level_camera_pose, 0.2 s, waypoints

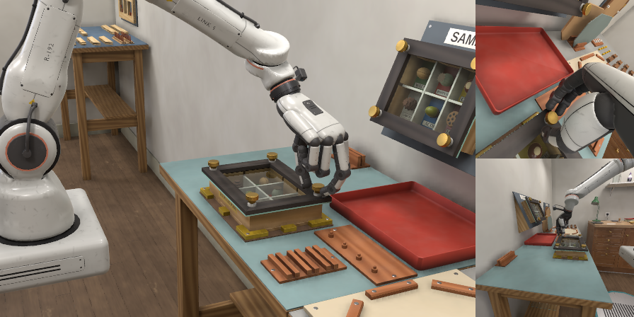R 174 462 1160, -2 100 -1, 77 1 -64, 31, tips 21 40 176, 34 93 178, 9 93 177, -14 57 94, -30 56 85. Base. Camera 555, 0 33 94, 100 -1 0
R543616540498600499577501436031t500500500i500500500m500500500r500500500l500500500 B500500500

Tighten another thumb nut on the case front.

R543615540500600500593500463031l501500500
